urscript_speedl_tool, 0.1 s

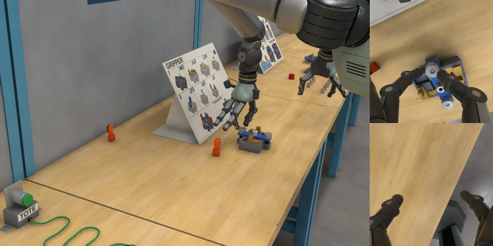R 510 484 1558, -3 96 28, 100 4 -1, 93, tips 0 -56 146, 23 103 129, 0 54 147, -23 102 129. L 215 544 1372, -2 100 0, 79 1 61, 22, tips 0 18 145, 23 -101 130, 0 -22 150, -23 -101 130. Base. Camera 619, 1 37 93, 100 -4 0

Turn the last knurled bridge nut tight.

speedl(in_tool([-0.181, -0.206, 0.062, 0.12, -0.98, 0.43]), a=5) # right
rq_move(65) # right
set_thumb([0.000, 0.000, 0.000]) # right
set_index([0.000, 0.000, 0.000]) # right
set_middle([0.000, 0.000, 0.000]) # right
set_ring([0.000, 0.000, 0.000]) # right
speedl(in_tool([-0.004, 0.001, -0.020, 0.02, -0.02, -0.66]), a=5) # left
rq_move(173) # left
set_thumb([0.000, 0.000, 0.000]) # left
set_index([0.000, 0.000, 0.000]) # left
set_middle([0.000, 0.044, -0.010]) # left
set_ring([0.000, 0.000, 0.000]) # left
set_base([0.000, 0.000, 0.00])
